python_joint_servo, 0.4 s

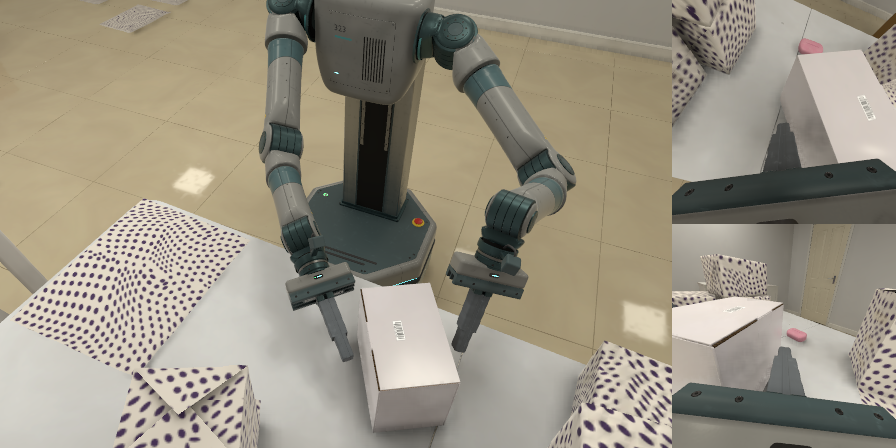R joints 59 -18 -37 41 -138 23 -15, 886 281 99, 69 68 -25, 69 -72 -7, 0. L joints 57 47 -33 82 -125 84 40, 786 468 107, 53 -6 -85, 34 -90 27, 0. Torso joints 564. Camera 1332 447 915, -65 -28 -71, -40 92 1
right.servo_j([1.023, -0.306, -0.639, 0.713, -2.414, 0.401, -0.267])
right.gripper.move(0.000)
left.servo_j([0.998, 0.825, -0.569, 1.430, -2.173, 1.467, 0.703])
left.gripper.move(0.000)
torso.move(0.564)

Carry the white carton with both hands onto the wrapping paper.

right.servo_j([1.021, -0.304, -0.638, 0.722, -2.423, 0.408, -0.259])
left.servo_j([0.992, 0.825, -0.567, 1.429, -2.173, 1.460, 0.707])
